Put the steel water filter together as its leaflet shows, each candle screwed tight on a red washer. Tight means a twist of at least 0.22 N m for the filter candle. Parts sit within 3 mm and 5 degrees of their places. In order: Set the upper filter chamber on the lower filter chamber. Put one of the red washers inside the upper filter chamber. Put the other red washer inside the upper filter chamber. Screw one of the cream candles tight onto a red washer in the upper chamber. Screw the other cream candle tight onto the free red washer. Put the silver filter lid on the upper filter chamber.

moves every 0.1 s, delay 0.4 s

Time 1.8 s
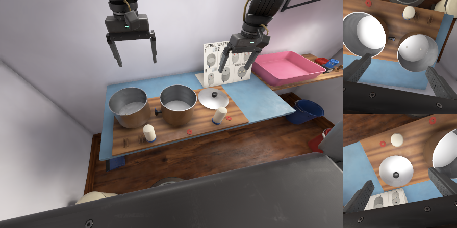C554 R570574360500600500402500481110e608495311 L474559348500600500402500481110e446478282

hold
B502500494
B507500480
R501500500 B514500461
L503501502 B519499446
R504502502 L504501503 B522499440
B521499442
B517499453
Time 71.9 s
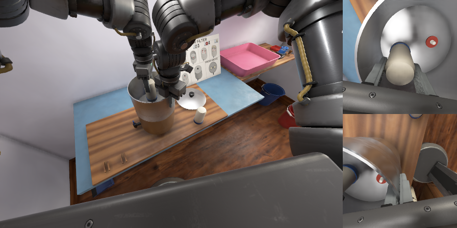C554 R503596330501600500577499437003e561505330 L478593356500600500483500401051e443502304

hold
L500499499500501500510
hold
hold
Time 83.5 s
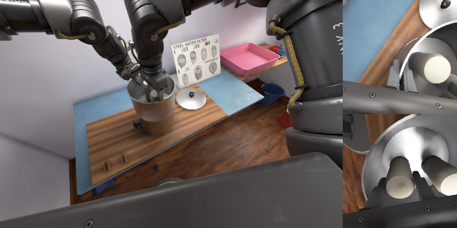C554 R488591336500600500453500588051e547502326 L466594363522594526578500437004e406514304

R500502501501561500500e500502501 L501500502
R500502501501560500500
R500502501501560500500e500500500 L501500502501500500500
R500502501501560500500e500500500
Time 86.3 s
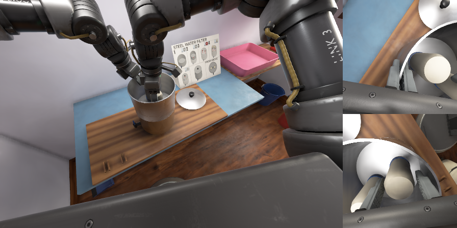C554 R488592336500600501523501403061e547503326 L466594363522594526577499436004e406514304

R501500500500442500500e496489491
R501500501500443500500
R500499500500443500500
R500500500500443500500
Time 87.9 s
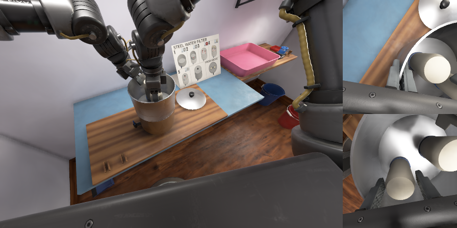C554 R488592336500600500471500596061e541490314 L466594364522594526577499436004e406514304

R501500500500458499500
R500500500500474500500
R500500500500489500500
hold
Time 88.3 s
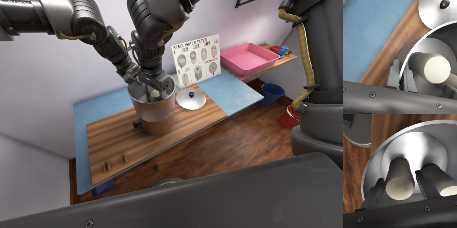C554 R488593336500600500411500546061e541490314 L466594363522594526577499436004e406514304

hold
hold
R500500500500501500484
hold
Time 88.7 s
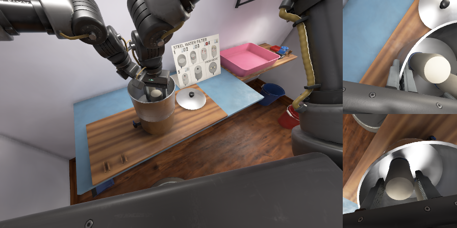C554 R488592336500600500401500516061e541490314 L466594363522594526577499436004e406514304

R500500500500500500500
hold
hold
hold
hold
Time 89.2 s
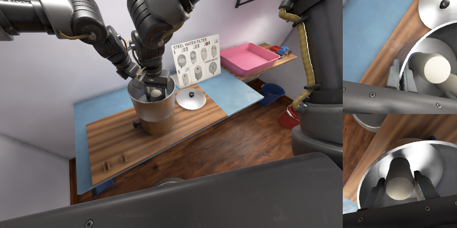C554 R488592336500600500401500517051e541490314 L466594363522594526577499436004e406514304

hold
R500500500500517500500
R500500500500534500500
R500500500500549500500
R500500500500555500500
R500500500500559500500
R500500500500560500500
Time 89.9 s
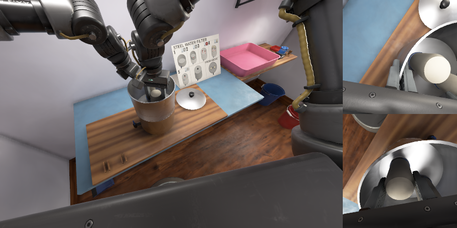C554 R488592336500600500405500531051e542491315 L466594364522594526577499436004e406514304

R500500500500560501500
R500500500500559501500e505509508
R500500500501559501500
R500500499501560501500
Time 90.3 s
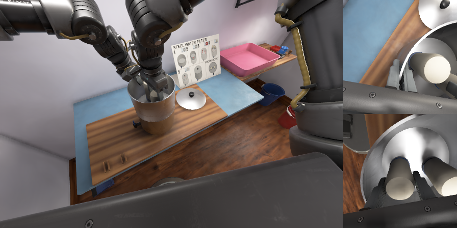C554 R488592336500600500453500588051e544495320 L466594363522594526577499436004e406514304

R500500499501560500500
R501500499500560500500 L500500500501500500500
R502500500497562500500 L500500500502500500500
R501500500497561500500e501510507
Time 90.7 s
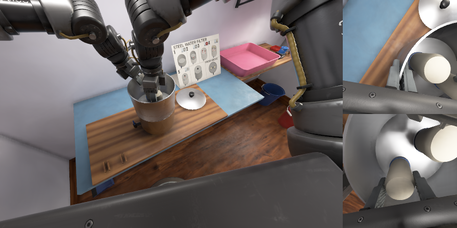C554 R488592336500600500533500594051e546499323 L466594363522594526577499436004e406514304

R499500500499560500500
R500500499500559500500
R500500499500559501500e502508506
R500500499500560501500e501501501
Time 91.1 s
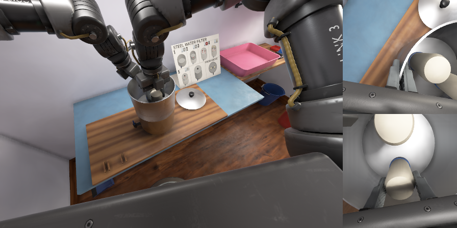C554 R488592336500600500592500539052e547503326 L466594363522594526576500435004e406514304

R499500499500560501500
R499500499500560501500e500499499
R499500500500559501500
R500500500501559501500e501497498
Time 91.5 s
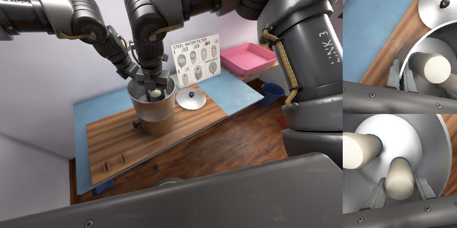C554 R488593336500600500591500458051e548506328 L466594363522594526576500436004e406514304

R500500500501554501500e501497498
R500500500501545500510
R500500500501527500500
hold
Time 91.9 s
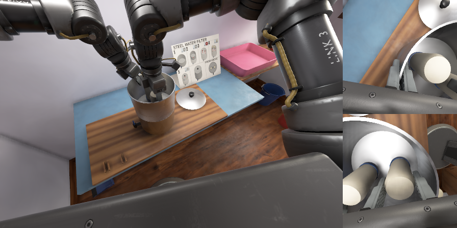C554 R488593336500600500530500405051e547506328 L466594363522594526576500436004e406514304

hold
R500500500500497500500
R500500500500483500500
R500500500500467500500
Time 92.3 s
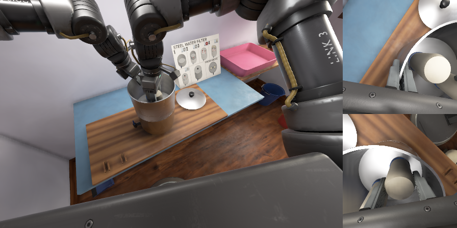C554 R488592336500600500478500402061e548506328 L466594363522594526576500436004e406514304

R500500500500453500500e498490494
R500499500500445500500
R500499500500441500500
R500500500500441500500e497489492
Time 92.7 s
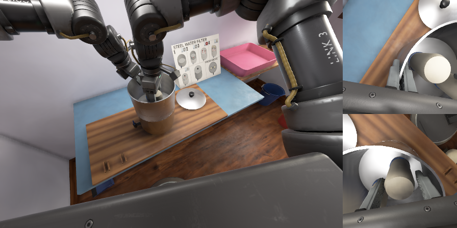C554 R488592336500600500493500400061e547505328 L466594363522594526576500436004e406514304

R500500500500441500500
R500500500500441500500
R500500500500440500500e496489490
R500500501500440500500
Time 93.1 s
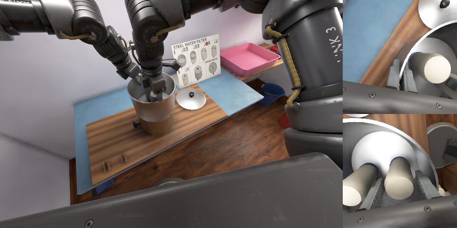C554 R488593336500600500564500423061e547501325 L466594363522594526576500436004e406514304

R500499500500440500500
R500499500500440500500
R500500500500441500500e494488489
R500500500500440500500
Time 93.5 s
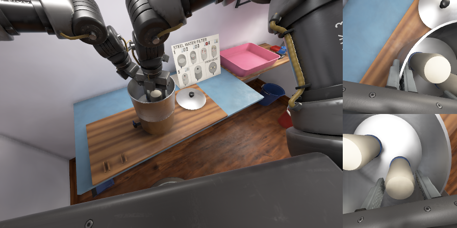C554 R488593336500600500600500495061e545497321 L466594363522594526576500436004e406514304

R500500500500441500500
R500500500500441500500
R496499497501438500500
R493499493504433499500e487492488
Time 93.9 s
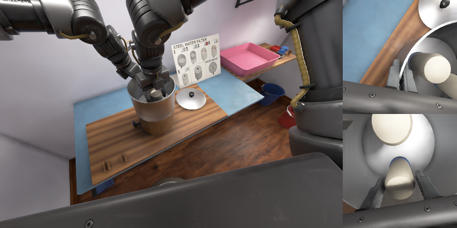C554 R488593336500600500571500571061e543492317 L466594363522594526576500436004e406514304

R496500492507431497500e484494489
R501500499505435498500e490496493
R501500502503437499500e496498496
R501500502502441500500 L501502499
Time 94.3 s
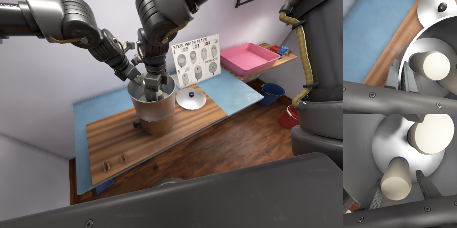C554 R488592336496600495501505600061e544491316 L466593363525591533576503435006e403514303

R500500501501447500500e500500500
R501499500500455499500
R501500500500472499500
R501500500500489500500
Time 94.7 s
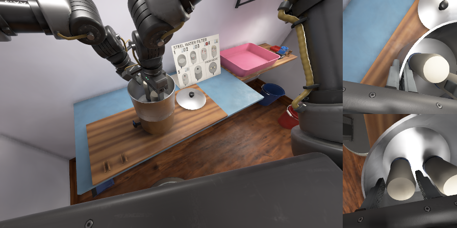C554 R488593336500600500423500564061e541490315 L466593364523593527576500436005e406514304

hold
hold
hold
R500500500500500500484
